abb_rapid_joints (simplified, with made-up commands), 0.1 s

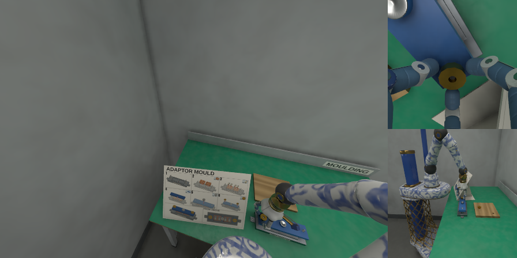R joints 42 34 45 137 -55 29 -78, 370 -6 76, 0 0 -100, -62 79 0, 34, tips 0 -25 146, 22 13 146, -21 12 146. Torso joints 577. Base. Camera 15 192 812, 68 37 -63, 48 -88 0
MoveAbsJ [41.5,34.4,45.1,136.8,-55.3,29.1,-78.3], v10, fine, tool0;
g_MoveTo 34.2;
Set_thumb [0.0,-25.1,146.0];
Set_index [22.1,12.6,146.3];
Set_middle [-21.4,12.4,146.1];
Set_torso [576.9];
Set_base [0.0,0.0,0.0];

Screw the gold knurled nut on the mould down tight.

MoveAbsJ [47.3,38.1,52.1,136.7,-61.6,33.8,-103.5], v300, fine, tool0;
g_MoveTo 34.6;
Set_thumb [0.0,-24.6,146.0];
Set_index [21.9,12.2,146.4];
Set_middle [-21.7,12.6,146.2];
Set_torso [575.8];
Set_base [0.0,-0.1,0.0];
